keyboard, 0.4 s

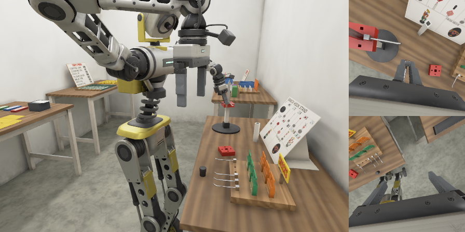R 43 112 500, 0 100 0, -46 0 -89, 110. L 318 317 1249, 35 94 -1, -1 -1 -100, 13. Base. Camera 1277, 0 31 95, 100 1 0

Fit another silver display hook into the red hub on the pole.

L> d8 r10 w90 q2 j1 x13
